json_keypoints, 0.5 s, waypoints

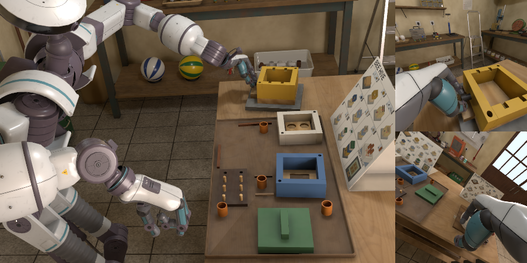R 396 -499 280, -1 0 -100, 99 -13 -1, 21, tips 21 29 153, 23 86 155, 9 55 93. L 719 493 85, 47 -15 -87, -31 -95 -1, 9, tips 22 -36 153, 24 -76 155, 9 -56 79. Base. Camera 516 -1236 1054, -3 82 -57, 99 -4 -10
{"right": {"points": [397.0, -498.1, 400.5, 375.7, -496.0, 280.6, 416.2, -501.2, 280.3], "thumb": [20.8, 29.4, 153.0], "index": [22.6, 86.4, 154.6], "middle": [8.9, 54.8, 92.9]}, "left": {"points": [662.8, 510.2, 190.1, 714.3, 478.8, 85.3, 723.4, 506.8, 85.5], "thumb": [21.7, -36.0, 153.3], "index": [24.2, -75.5, 155.0], "middle": [8.8, -56.1, 78.9]}, "base": [0.0, 0.0, 0.000]}

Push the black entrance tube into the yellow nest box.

{"right": {"points": [396.8, -498.1, 400.5, 375.7, -496.0, 280.7, 415.9, -501.1, 280.4], "thumb": [20.9, 29.1, 153.1], "index": [22.6, 86.2, 154.5], "middle": [8.9, 54.9, 93.1]}, "left": {"points": [674.5, 507.0, 190.1, 727.5, 480.1, 85.4, 733.7, 499.1, 85.5], "thumb": [24.2, -47.4, 150.8], "index": [25.5, -64.1, 151.6], "middle": [8.8, -56.2, 78.9]}, "base": [0.0, 0.1, 0.000]}
